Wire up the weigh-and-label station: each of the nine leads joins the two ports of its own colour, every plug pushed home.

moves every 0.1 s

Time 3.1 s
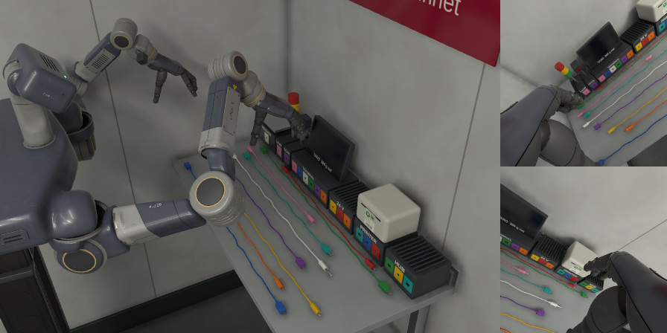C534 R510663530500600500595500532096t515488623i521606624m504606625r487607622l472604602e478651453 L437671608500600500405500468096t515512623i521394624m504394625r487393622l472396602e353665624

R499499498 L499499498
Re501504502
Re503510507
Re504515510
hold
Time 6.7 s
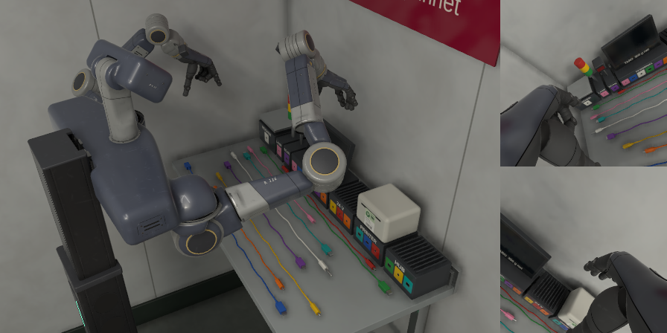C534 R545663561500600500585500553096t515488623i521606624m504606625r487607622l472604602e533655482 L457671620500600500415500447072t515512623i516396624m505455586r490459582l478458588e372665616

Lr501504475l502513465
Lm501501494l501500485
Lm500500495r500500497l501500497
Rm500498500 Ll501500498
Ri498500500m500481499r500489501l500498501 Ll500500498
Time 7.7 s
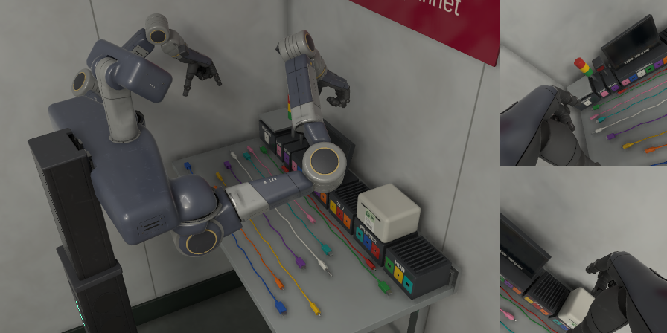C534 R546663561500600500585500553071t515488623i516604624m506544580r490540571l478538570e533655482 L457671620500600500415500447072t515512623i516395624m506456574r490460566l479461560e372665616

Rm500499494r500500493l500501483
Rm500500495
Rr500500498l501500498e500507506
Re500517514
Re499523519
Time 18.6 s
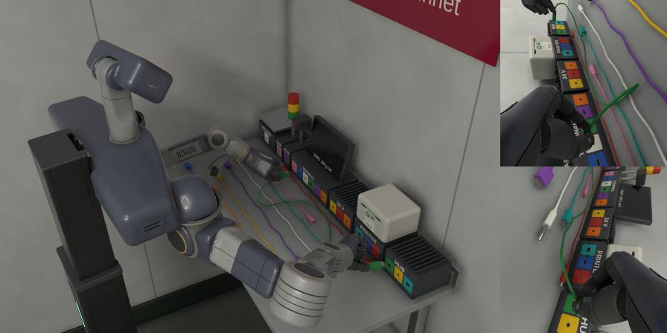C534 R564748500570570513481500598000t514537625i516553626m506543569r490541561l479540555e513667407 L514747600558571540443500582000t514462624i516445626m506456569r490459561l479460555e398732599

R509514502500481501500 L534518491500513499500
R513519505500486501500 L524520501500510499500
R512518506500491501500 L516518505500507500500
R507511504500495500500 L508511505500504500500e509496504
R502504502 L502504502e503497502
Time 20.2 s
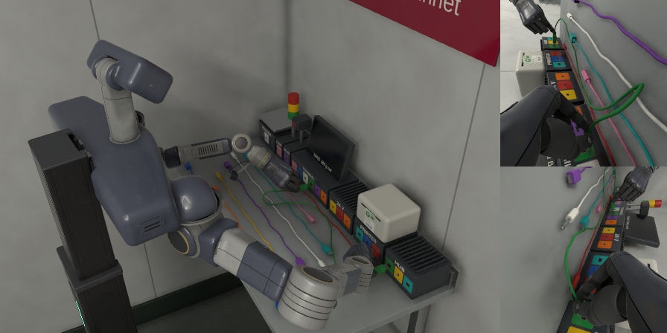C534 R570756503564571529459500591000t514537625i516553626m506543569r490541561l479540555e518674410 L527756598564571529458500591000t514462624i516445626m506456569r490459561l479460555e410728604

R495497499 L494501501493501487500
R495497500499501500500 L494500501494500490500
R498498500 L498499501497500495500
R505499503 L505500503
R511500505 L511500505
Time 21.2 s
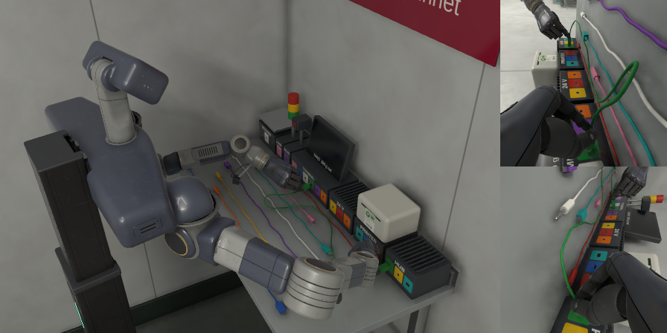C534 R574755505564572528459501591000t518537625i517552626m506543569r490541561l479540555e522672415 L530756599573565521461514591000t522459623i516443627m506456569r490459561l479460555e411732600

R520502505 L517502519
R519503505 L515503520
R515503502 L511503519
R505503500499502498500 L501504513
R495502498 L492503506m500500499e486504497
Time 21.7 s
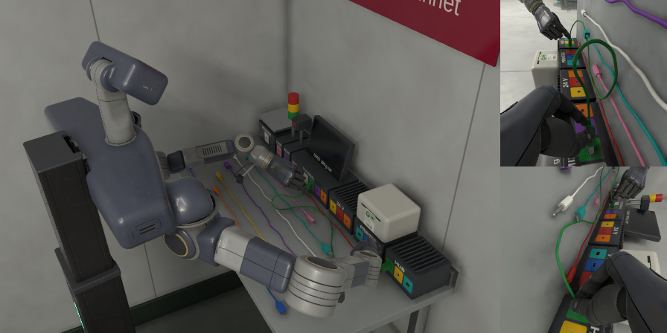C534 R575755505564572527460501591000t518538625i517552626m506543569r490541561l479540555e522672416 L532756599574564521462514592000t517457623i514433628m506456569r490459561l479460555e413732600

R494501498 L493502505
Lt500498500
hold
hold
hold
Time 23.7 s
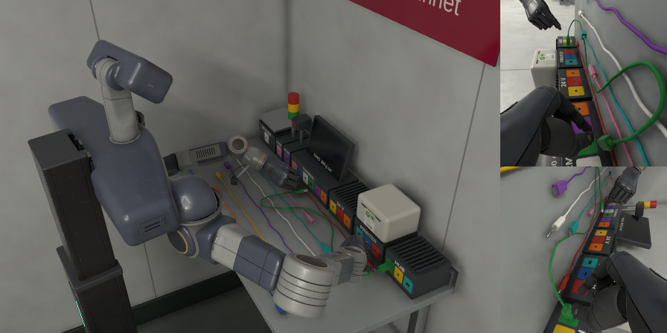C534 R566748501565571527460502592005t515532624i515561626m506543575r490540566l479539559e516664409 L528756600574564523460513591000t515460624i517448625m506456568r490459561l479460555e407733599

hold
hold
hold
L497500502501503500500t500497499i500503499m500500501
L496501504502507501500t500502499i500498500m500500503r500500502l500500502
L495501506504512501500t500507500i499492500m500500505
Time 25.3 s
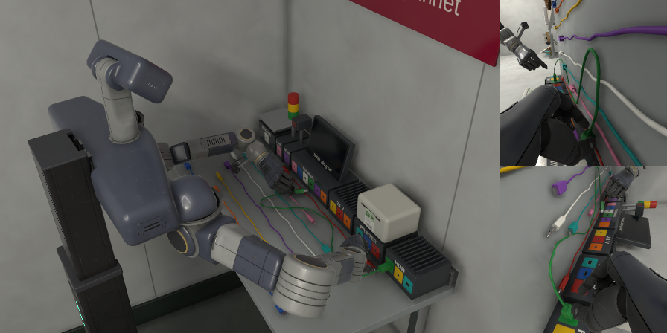C534 R566748501565571527460502592005t515532624i515561626m506543575r490540566l479539559e515664409 L525763605577564501497502600005t515468624i515439625m506456574r490460566l478461559e416726606

hold
hold
hold
hold
Lt500497500i500503500
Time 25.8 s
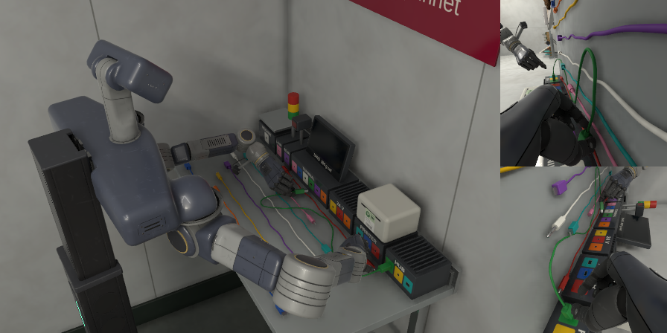C534 R566748501565571527460502592005t515532624i515561626m506543575r490540566l479539559e515664409 L525764605577564501497502600005t515468624i515439625m506456574r490460566l478461559e416726606

Lt500496500i501504500
Lt500496500i501504500
Lt500496500i501505500
Lt500496500i500504500
Lt500496500i500505500
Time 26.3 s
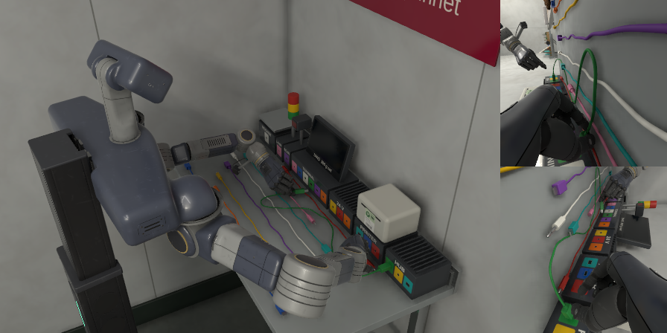C534 R566748501565571527460502592005t515532624i515561626m506543575r490540566l479539559e515664409 L525764605577564501497502600000t515463624i516444626m506456574r490460566l478461559e416726606

Lt500498499i500503499
Lt501497498i501504498m500500498r500499498l501500498
Lt500494498i501506498m500500497r500500497
Lm500500497l501500497
Lm500500497r500500497
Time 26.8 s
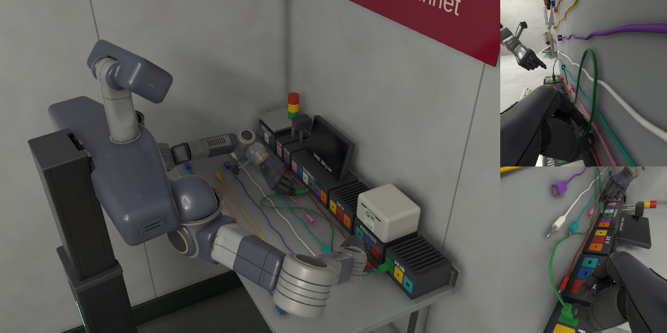C534 R566748501565571527460502592005t515532624i515561626m506543575r490540566l479539559e515664409 L525764605577564501497502600000t515462624i516445626m506456571r490460563l479461557e416726606

hold
Lm500500498l500499499
hold
L499497499501498501500
L498494498503495501500
L497491496505492501500
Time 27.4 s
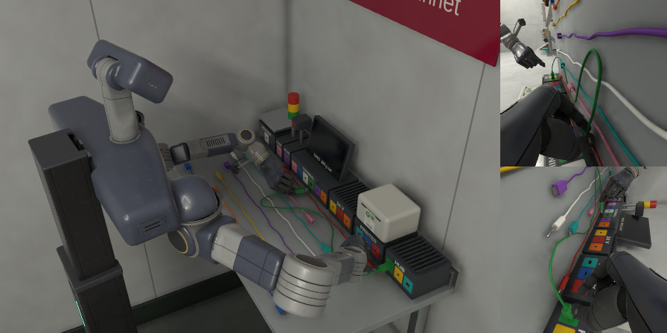C534 R566748501565571527460502592005t515532624i515561626m506543575r490540566l479539559e515664409 L524763605576565505493500600000t515462624i516445626m506456569r490460561l479460555e414727605

L497489494506489501500
L500490491508488502500
L503492488508487502500
L504493487507487502500e496497503
L504494487507488501500
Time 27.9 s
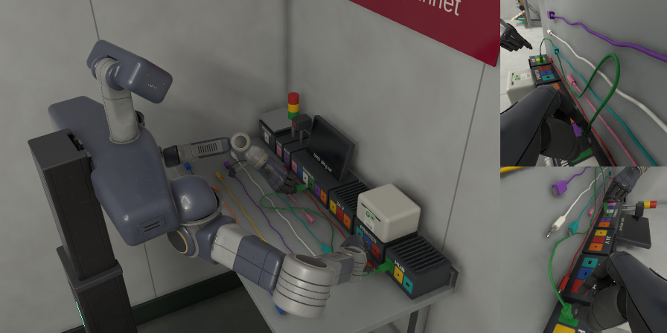C534 R566748501565571527460502592005t515532624i515561626m506543575r490540566l479539559e515664409 L525759600570565531472486595000t515462624i516445626m506456569r490460561l479460555e409727605

L503495490506491501500
L501496493503494501500
L500498497502497500500
hold
hold
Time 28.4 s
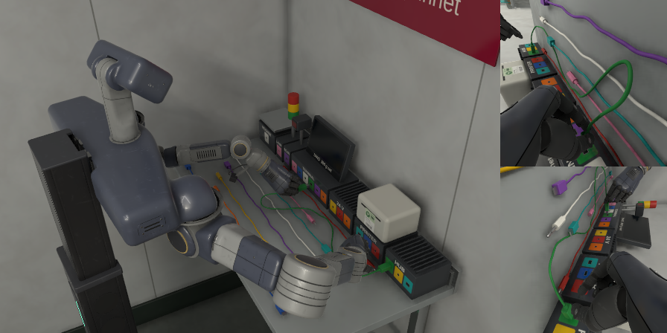C534 R566748501565571527460502592005t515532624i515561626m506543575r490540566l479539559e515664409 L526757598566563542462479590000t515462624i516445626m506456569r490460561l479460555e409727605

hold
L499499500498499500500
L500498501
L505498503499499500500
L510499506
L512499507
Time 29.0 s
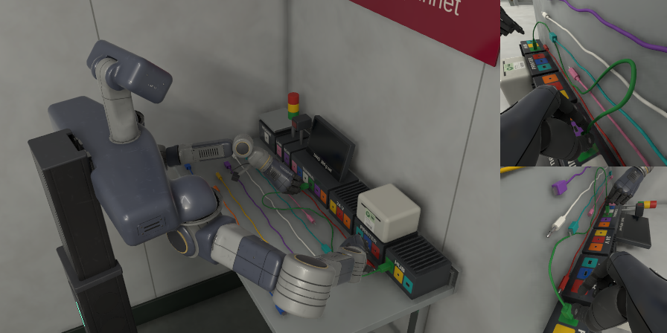C534 R566748501565571527460502592005t515532624i515561626m506543575r490540566l479539559e515664409 L529757599565564541461481590000t515462624i516445626m506456569r490460561l479460555e412726606

L511498508
L512498510
L513498512
L513498512
hold
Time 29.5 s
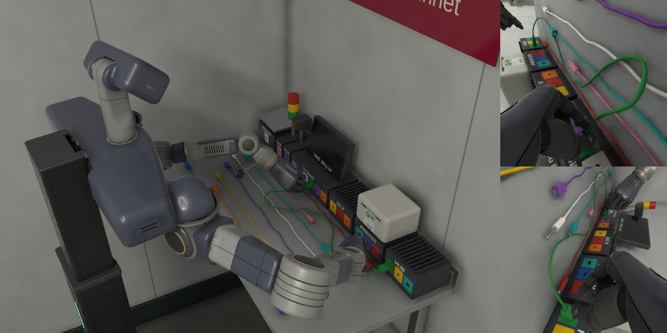C534 R566747501565571527460502592005t515532624i515561626m506543575r490540566l479539559e516664409 L532756601564565540462481591000t518462624i517445626m506456569r490460561l479460555e416724607

L503500504
R501501501 L498500499e493502499
L497500498
hold
hold
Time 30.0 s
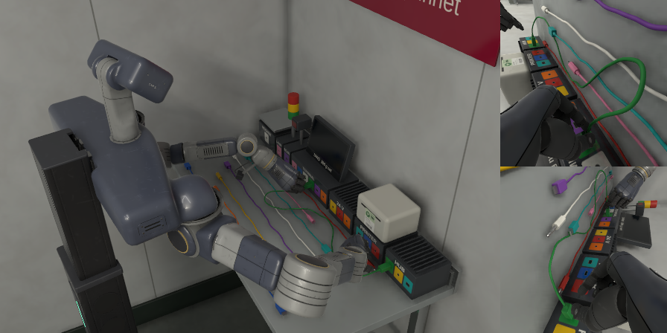C534 R567748501565571526460502592005t515532624i515561626m506543575r490540566l479539559e516664409 L531757600565564541461481590000t516462624i516445626m506456569r490460561l479460555e414725607

R498499502500504500500 L493493496r500499499
R498499506500508500500 L486487493500499500500t499497499i500503499m500500501r500499500
R497499510500513499500 L480481494499495499500t500502500i500498500m500501503r500500502l500500502
R496499513501518499500 L478479500498489499500t500507501i499492500m500500505r499499503l500501504
R495499516501522499500 L483486512497481498500t500507501i499492500r499500503
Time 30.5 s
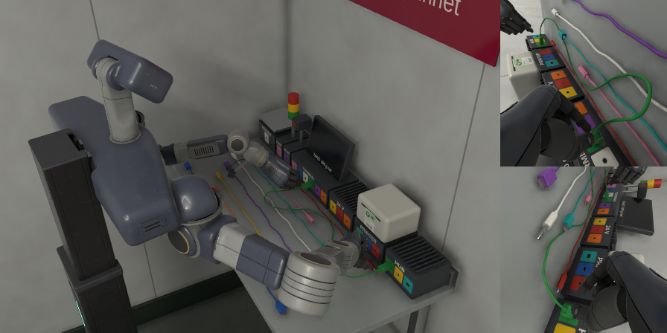C534 R566748505569571514479501598005t515532624i515561626m506543575r490540566l479539559e518666412 L524749599562564546454483587000t515463624i516444625m506457572r490459563l479460557e408727606

R496499518501524500500 L489495522496475497500l500500502
R497499519501526500500e523518529 L493499527496471496500m500500501r500500502l500500501
R497499519501527499500e525520535 L494499528496470497500r500501501
R496499518500526499500e524523540 L493499528495471497500
R497499518500526499500e521527544 L493499527496471496500r500501501
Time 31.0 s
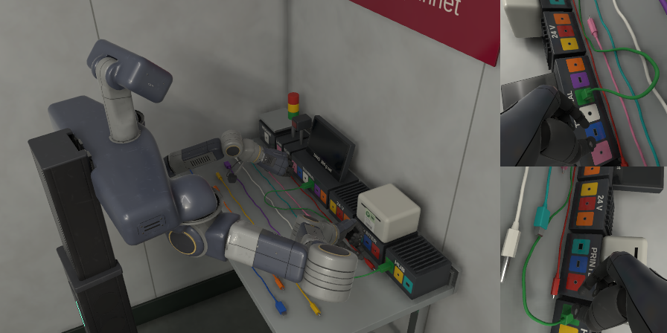C534 R564748514568571482526500597005t515532624i515561626m506543575r490540566l479539559e530675428 L519748614536566566416493553005t515467625i516439625m506456574r490459565l478461560e407736595

R498499518500526499500e518527549 L493499528496470496500
R498499517500526499500e514524552 L493498528496471497500
R498499515500523499500e509520548 L494499526497473497500
R498498513500519499500e505515540 L495498523497476497500
R498499509500515499500e503509529 L496498517498482498500
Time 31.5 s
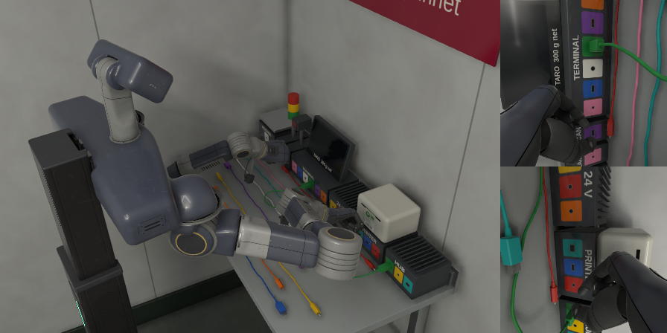C534 R563748522554571455565499576005t515532624i515561626m506543575r490540566l479539559e537687452 L515748629503570571400501504005t515468625i516439625m507456574r490460566l478461560e415739591

R499499505501510499500e501505519 L497498511499489499500
R499499502e500503508 L498499504500495499500
R499499500500501500500 L498499501500498499500
L499499499
hold
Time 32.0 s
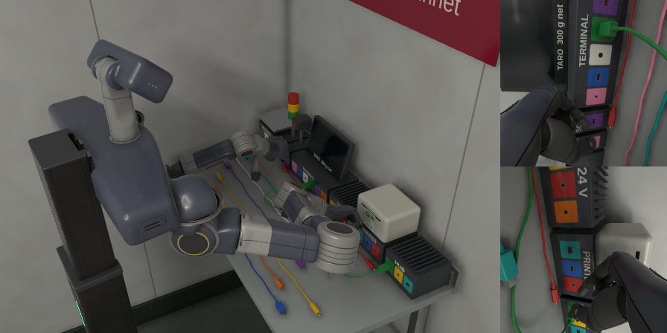C534 R563748523550571450572498570005t515532624i515561626m506543575r490540566l479539559e537689457 L514748632497571570400502493005t515468625i516439625m506456574r490460566l478461560e417738591

hold
hold
L499499499
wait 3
B496500500
B485500499
B475500497
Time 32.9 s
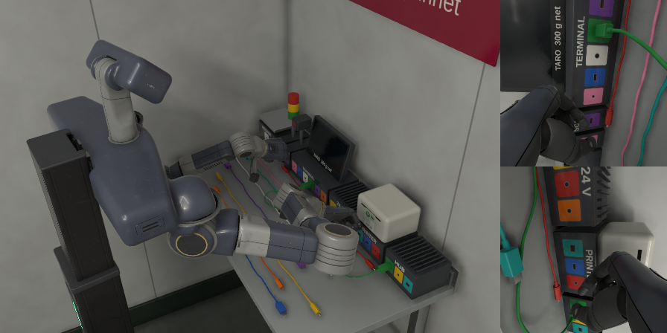C534 R560748522550571450572499569005t515532624i515561626m506543575r490540566l479539559e535689456 L512748630497571570400502493005t515468625i516439625m506456574r490460566l478461560e415738590

B474500497
B483500498
L501501500
hold
hold
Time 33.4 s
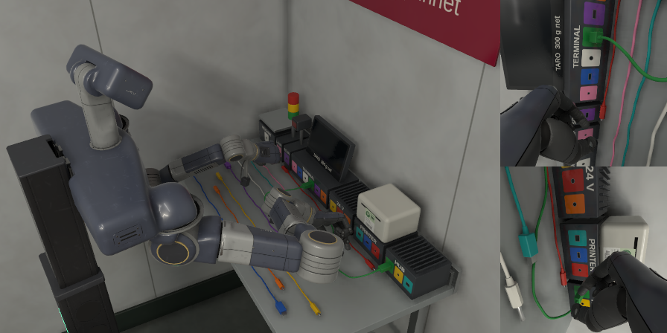C534 R555748517550571450572498569005t515532624i515561626m506543575r490540566l479539559e528689451 L507748626497571570400502494005t515468625i516439625m506456574r490460566l478461560e409738586

hold
L496496497
hold
hold
hold
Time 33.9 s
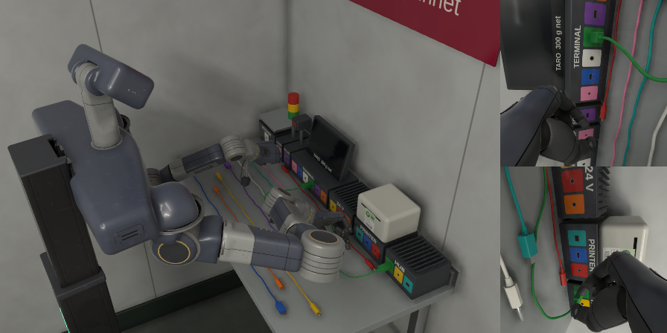C534 R554747517550571450572498569005t515532624i515561626m506543575r490540566l479539559e528689451 L506747625498571570400502494005t515468625i516439625m506456574r490460566l478461560e409738586

hold
R506501503 L505501502
R513502505 L512502505
R520503509 L519503508
R524504511 L523504510
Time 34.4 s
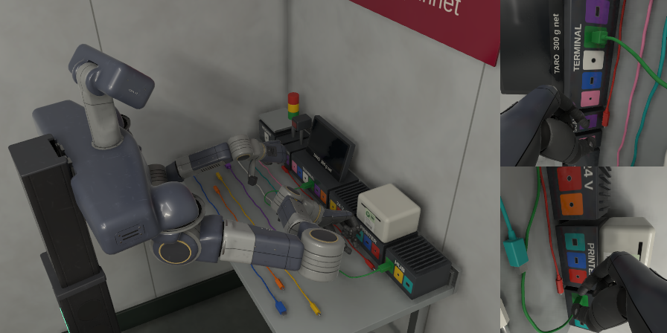C534 R561749520550571450572498569005t515532624i515561626m506543575r490540566l479539559e528689452 L513749628497571570400502494005t515468625i516439625m506456574r490460566l478461560e413736588

R521504510 L520503510
R515503506e500500508 L513502507
R507501502e500499505 L506500503
Re500500502
R498499500
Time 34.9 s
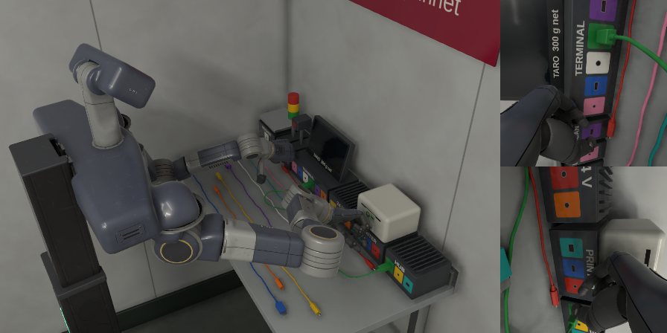C534 R567750523550571450572498569005t515532624i515561626m506543575r490540566l479539559e528689455 L518750631497571570400502494005t515468625i516439625m506456574r490460566l478461560e419732590

hold
L499500499500501500500
R499499499500495499500 L499500499501505500500
R499498499500489499500 L499499499501510500500
R500497500499482499500 L499497499501517500500
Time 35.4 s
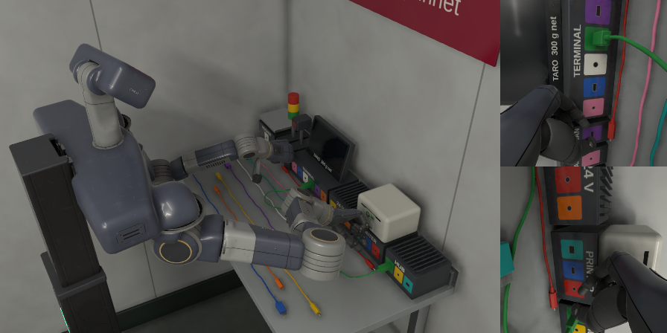C534 R567750523556570456564498577005t515532624i515561626m506543575r490540566l479539559e528689452 L519750631505570571400502505005t515468625i516439625m506456574r490460566l478461560e416733591

R500497500499477498500e500486474 L500497499502524499500
R500497500500472498500 L500497500502528499500e476490518
R500497500500470498500 L500497500502530499500
R500497500499470498500 L500496500502529499500
R500498500499471498500 L500497501502528499500
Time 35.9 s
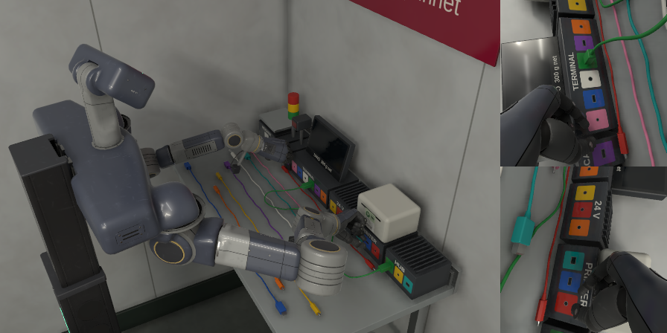C534 R568748525574567489516498599005t515532624i515561626m506543575r490540566l479539559e526680435 L521749630541567561416502555005t515468625i516439625m506456574r490460566l478461560e404727600

R502497499500471498500 L500497502502529499500
R502497499500471498500 L500497503502529499500
R503499500499471498500 L502500502502529499500
R503503501499471499500 L504504501502528499500
R505514501500479499500 L506513501501520499500
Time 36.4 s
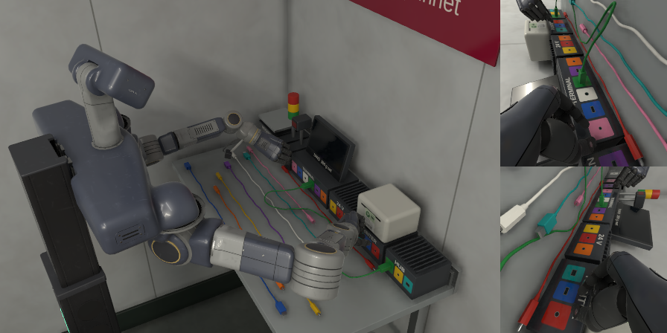C534 R570749527571564528464500593005t515532624i515561626m506543575r490540566l479539559e523674426 L523750631568565535454500589005t515468625i516439625m506456574r490460566l478461560e407719607

R507526502500490500500 L507525502501510499500
R505530503 L505529502
R502526502500499500500 L503524501500500500500
R500519501 L500518500
R499514500 L498514499
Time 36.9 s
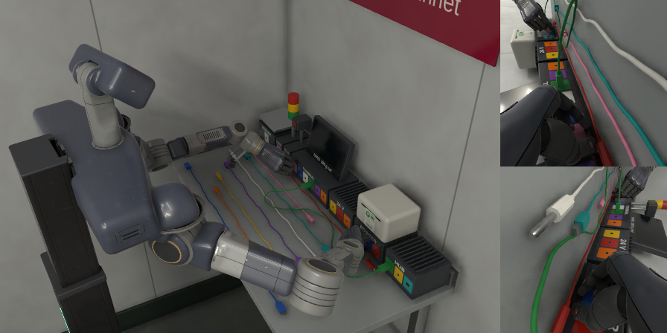C534 R572763528570564532458500591005t515532624i515561626m506543575r490540566l479539559e523686428 L525763631570564532459500591005t514468625i516439625m506456574r490460566l478461560e414721604

R495509498 L494509497
R489504495 L489504494e489504499
R485502493t503499501 L485502493t504501500
R485500492t504499501 L484501494
R488494493t504498501 L486496495t505502500
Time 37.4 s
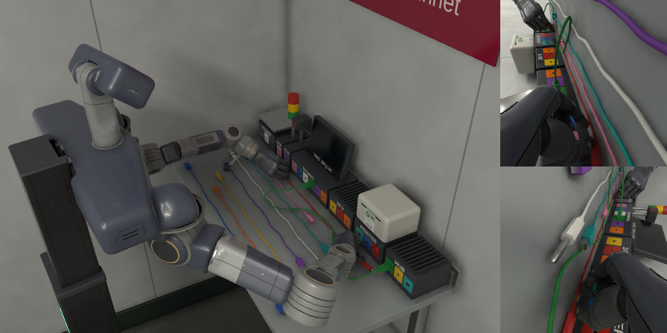C534 R566764525570564532458500591003t513534624i515561626m506543575r490540566l479539559e521689424 L519764629570564532458500591003t512465624i515439625m507456574r490460566l478461560e408724602

R492487495t504497501 L490489496t505503501
R496482498501506501500t503497501 L495483498500494501500t505503501
R498480500501515501500t500499500 L499480500499487501500t501501500
R499484501501522501500 L500484500498479500500t499500500e486500501
R500490501501527501500e504507511 L500490499498474500500t498499500e486501499
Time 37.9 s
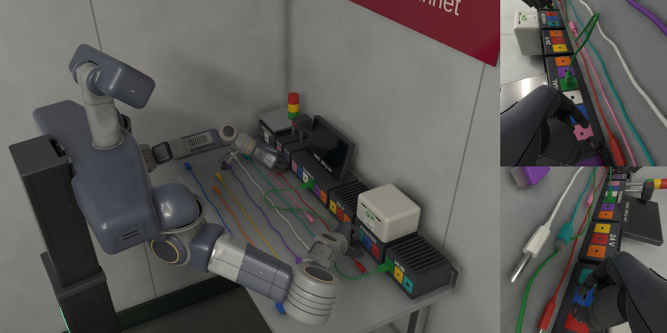C534 R566756524574565514482499598005t516532625i515561626m506543575r490540566l479539559e520685422 L518756629560566546438501579006t517468624i515439625m507456574r490460566l478461560e401725602

R500494501501528502500t499500500e505513517 L500493499498472500500t498500500e492504496
R500494501501528502500e505517520 L501493499498473500500e501509492
R500495500500528502500e506518524 L501494499498473500500t499500500
R501494499500528501500e506518529 L501494500498472500500
R501494499501528501500e506515534 L500494501498471501500
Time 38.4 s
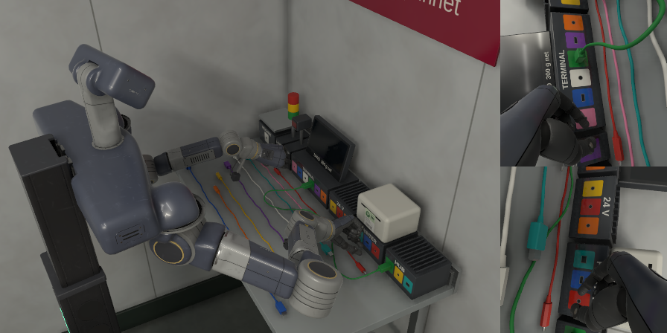C534 R566753523569568476535497594005t515532625i515561626m506543575r490540566l479539559e523694433 L517753629530568567408503538005t515468624i515439625m507456574r490460566l478461560e403731596

R502494500501530501500 L500494502498470501500
R503494500500531501500 L500494503499469501500
R502494499500529501500 L500495503499471501500
R501495498500525501500 L500496502499474501500
R501496499500519501500 L500496501499481500500
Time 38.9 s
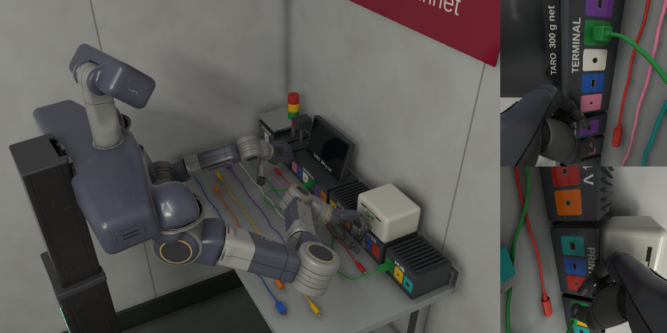C534 R566751522547570447577498564005t515532625i515561626m506543575r490540566l479539559e525700453 L517751631493570571401502488005t515468624i515439625m507456574r490460566l478461560e418734589

R500497499500512501500e500500518 L499496500499488500500
R500497499500506500500 L498498500500494500500
hold
hold
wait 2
R499500499 L500500500500499500500
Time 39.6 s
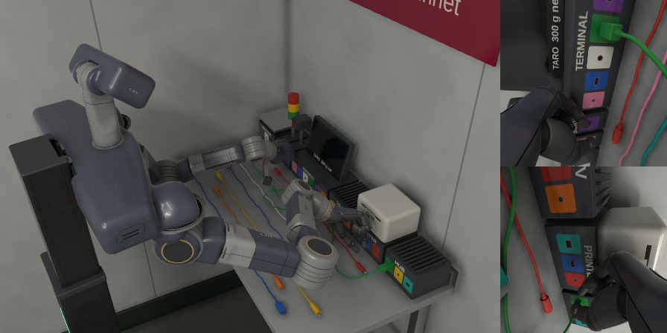C534 R567750522542571443582498558005t515532625i515561626m506543575r490540566l479539559e525700458 L516750631487571570402502480005t515468624i515439625m507456574r490460566l478461560e422733589

R498504499500502500500 L500503500500497500500
R498509500500505500500 L500507499500495500500
R497514501500508500500 L500513499500491500500
R496518501500511500500 L501518499500488500500
R496521500500511499500 L501520499500488500500
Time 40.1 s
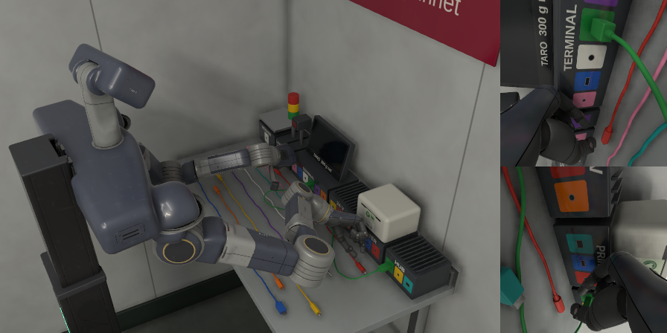C534 R565756522535571438588498548005t515532625i515561626m506543575r490540566l479539559e523704463 L517756631478571567406502467005t515468624i515439625m507456574r490460566l478461560e426732587

R497521500500509499500 L500520500500490500500
R498517499500505500500e496506510 L499518501500494500500
R499512498e498503504 L499514500
R500506498e499501501 L498507500
L499501499500500500500
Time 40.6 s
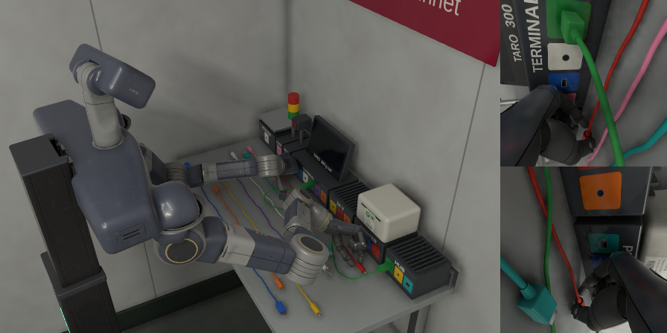C534 R565764521530571436592498540005t514532625i515561626m506543575r490540566l479539559e521707467 L517764631472571565409502458005t514468624i515439625m507456574r490460566l478461560e429732585

L499501500
Rt501500500 Lt501500500
Rt501505500i501494500 Lt501496500i500503500
Rt501506500 Lt501495500i500504500
Rt501506500i501493500
